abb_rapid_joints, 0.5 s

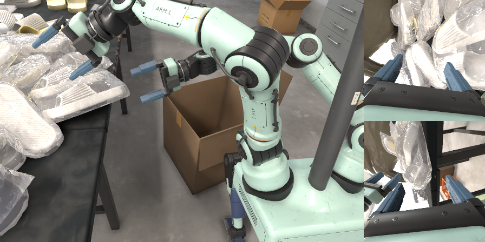R joints -53 57 27 73 -127 -15 -10, 127 506 817, -23 95 -21, 5 -20 -98, 93. L joints 5 -30 -35 90 -68 53 -31, 64 694 944, 0 83 -56, 0 -56 -83, 94. Torso joints 19. Camera -508 471 1232, 74 -12 -66, -12 -99 4
T_ROB_R: MoveAbsJ [-53.1,56.8,27.0,72.8,-127.5,-14.7,-9.8], vmax, fine, tool0;
T_ROB_R: g_MoveTo 93.4;
T_ROB_L: MoveAbsJ [4.8,-30.2,-34.7,89.9,-67.8,52.7,-31.2], vmax, fine, tool0;
T_ROB_L: g_MoveTo 94.0;
Set_torso [19.1];

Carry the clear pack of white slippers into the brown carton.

T_ROB_L: MoveAbsJ [5.4,-30.3,-35.3,92.3,-68.8,50.9,-29.2], vmax, fine, tool0;
